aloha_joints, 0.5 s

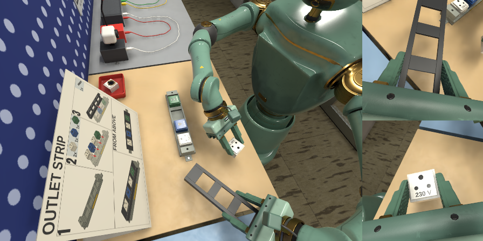R joints 109 -6 -87 60 -76 73 -72, 534 210 92, -24 67 -70, 94 33 0, 44. L joints 80 58 -39 75 -103 100 -84, 639 353 99, 31 -68 -67, -91 -42 0, 57. Torso joints 158. Base. Camera 798 349 611, -24 -49 -84, -90 43 1
[1.394, 1.017, -0.684, 1.314, -1.795, 1.743, -1.471, 0.52, 1.911, -0.104, -1.518, 1.041, -1.333, 1.267, -1.249, 0.40, 0.158, 0.000, 0.000, 0.000]

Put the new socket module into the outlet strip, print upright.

[1.395, 1.017, -0.684, 1.315, -1.795, 1.743, -1.470, 0.43, 1.990, 0.100, -1.608, 1.397, -1.456, 0.939, -0.612, 0.31, 0.157, 0.000, 0.000, 0.000]
